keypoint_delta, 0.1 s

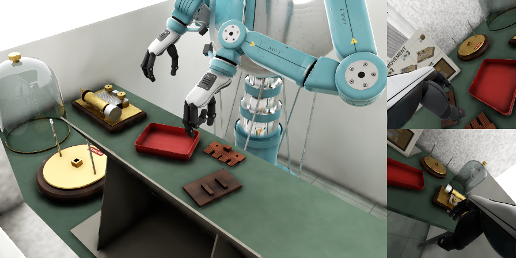R -102 522 1049, 0 100 0, -89 0 -46, 55, tips 15 12 124, 21 82 126, 4 82 125. L 10 511 743, 0 100 0, 68 0 74, 33, tips 15 -12 125, 16 -78 126, 6 -44 75. Base. Camera 617, -1 57 82, 100 1 0

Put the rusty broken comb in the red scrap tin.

R500500500504500502496500498t500499500i500501500m500500500 L520508509490500491508500509t500491500i500509500m500500500 B500500500
